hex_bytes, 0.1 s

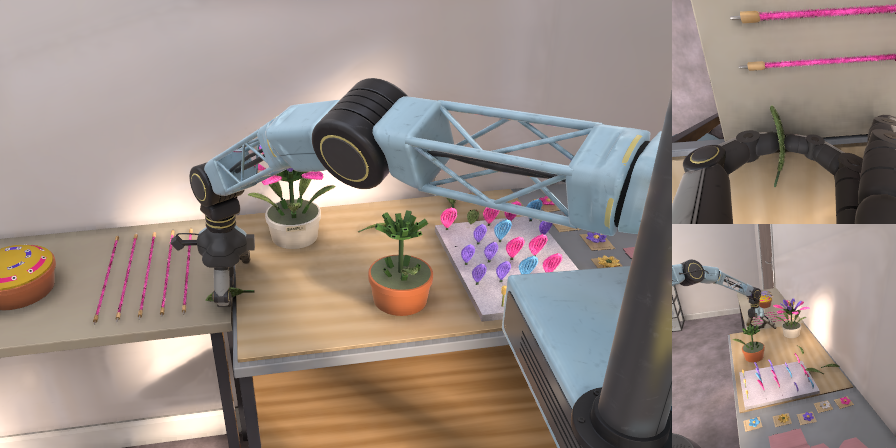R -261 855 1152, -5 100 3, -2 -3 100, 4, tips 0 -17 158, 30 118 163, 0 10 160, -30 122 160. Camera 864, -2 51 86, 100 3 0

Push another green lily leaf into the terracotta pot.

8028027D9800800800FC2800800800800800800800800800800800800
